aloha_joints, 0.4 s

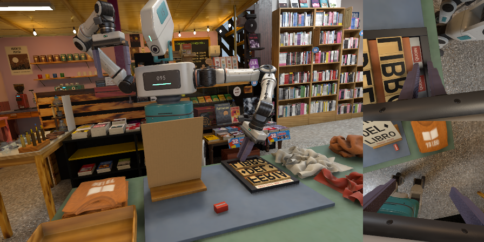R joints 155 34 -114 99 -37 100 -122, 338 -156 483, 0 0 -100, 0 -100 0, 128. L joints 88 100 -120 115 101 -65 -57, 230 391 43, -14 -36 -92, -88 -38 28, 19. Torso joints 393. Base. Camera 1127 297 423, -96 -20 -20, -19 98 -8
[1.542, 1.750, -2.094, 2.013, 1.759, -1.130, -1.003, 0.15, 2.702, 0.589, -1.994, 1.724, -0.646, 1.737, -2.134, 1.00, 0.393, 0.000, 0.000, 0.000]

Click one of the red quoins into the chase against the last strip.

[1.553, 1.789, -2.041, 2.050, 1.760, -1.194, -0.985, 0.15, 2.703, 0.591, -1.994, 1.726, -0.646, 1.737, -2.133, 1.00, 0.393, 0.000, 0.000, 0.000]
